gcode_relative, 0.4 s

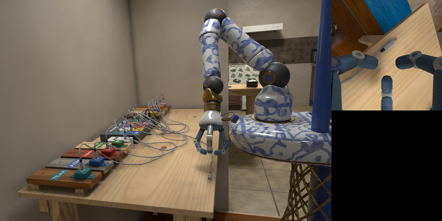R 296 254 64, 3 53 -85, 87 40 28, 30, tips 0 -23 132, 20 12 132, -20 12 132. Base. Camera 248 988 395, 25 -94 -23, -97 -24 -6

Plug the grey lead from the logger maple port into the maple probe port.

G91 G1 X-16.8 Y22.2 Z-28.1 A0.3 B1.6 C1.0 S30.2
